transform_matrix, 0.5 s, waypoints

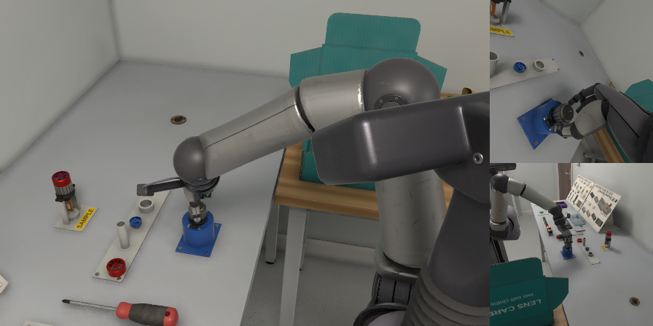R 463 -232 82, -1 0 -100, 51 -86 -1, 27, tips 12 12 105, 13 66 105, 6 37 62, -8 34 55. Base. Camera 103 297 658, 36 -72 -60, -89 -45 1
matrix: 0.860 0.511 -0.010 0.463 0.511 -0.860 0.001 -0.232 -0.008 -0.006 -1.000 0.082; gripper: 0.027; thumb: 0.012 0.012 0.105; index: 0.013 0.066 0.105; middle: 0.006 0.037 0.062; ring: -0.008 0.034 0.055
base: 0.000 0.000 0.000

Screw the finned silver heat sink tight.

matrix: 0.266 0.964 -0.008 0.464 0.964 -0.266 0.002 -0.232 -0.001 -0.008 -1.000 0.081; middle: 0.006 0.036 0.062
